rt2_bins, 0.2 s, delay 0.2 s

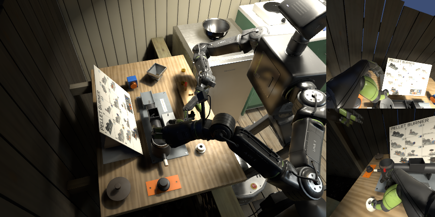R 423 97 132, -10 75 -65, 99 12 -2, 37, tips 15 11 125, 15 82 125, 6 44 74, -10 40 66, -21 39 60. L 591 227 339, 28 -71 -64, -93 -37 0, 46, tips 15 -16 124, 23 -77 126, 6 -78 125, -10 -40 66, -22 -39 60. Base. Camera 651 668 970, -8 -63 -77, -99 14 0

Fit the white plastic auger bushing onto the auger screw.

0 124 131 117 133 128 128 157 128 128 128 128 128 128 128 128 128 128 128 128 128 128 128 128 128 128 128 128 128 132 128 128 128 128 128 128 128 128 128 128 128 128 128 128 128 128 128 128
